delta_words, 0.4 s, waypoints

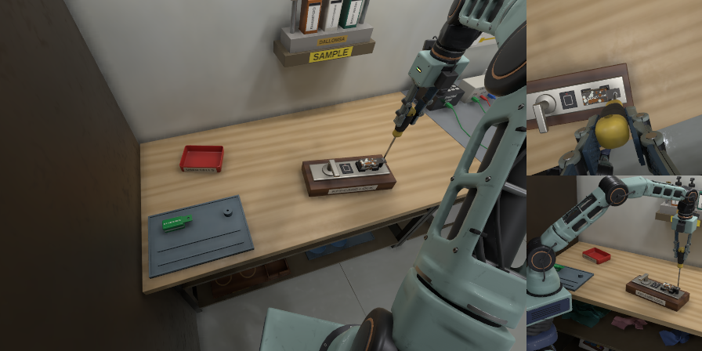R 409 464 587, -2 100 5, 98 1 19, 31. Base. Head 12 51. Camera 736, 0 78 63, 100 0 0

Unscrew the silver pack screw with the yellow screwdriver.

R left 4 away 2 cw 54 close 31 B500500500 E499500
